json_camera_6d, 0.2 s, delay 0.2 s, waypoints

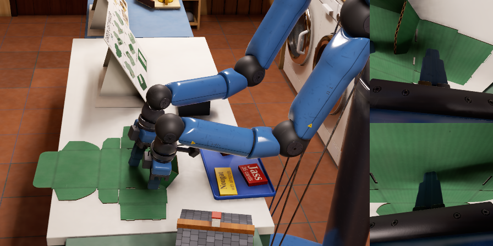R -153 117 1736, -35 86 37, 35 49 -80, 0. L -88 170 1592, -22 71 67, 8 70 -71, 0. Base. Camera 1017, 3 -86 -51
{"right": {"position": [-0.153, 0.117, 1.736], "rotation": [0.866, 0.148, 0.477, 0.354, 0.492, -0.795], "gripper": 0.000}, "left": {"position": [-0.088, 0.170, 1.592], "rotation": [0.972, 0.104, 0.211, 0.079, 0.701, -0.709], "gripper": 0.000}, "base": [0.000, 0.000, 0.000]}

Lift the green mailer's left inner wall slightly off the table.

{"right": {"position": [-0.151, 0.128, 1.744], "rotation": [0.872, 0.135, 0.471, 0.354, 0.491, -0.796], "gripper": 0.000}, "left": {"position": [-0.100, 0.231, 1.527], "rotation": [0.979, 0.100, 0.180, 0.089, 0.582, -0.808], "gripper": 0.000}, "base": [0.000, 0.000, 0.000]}
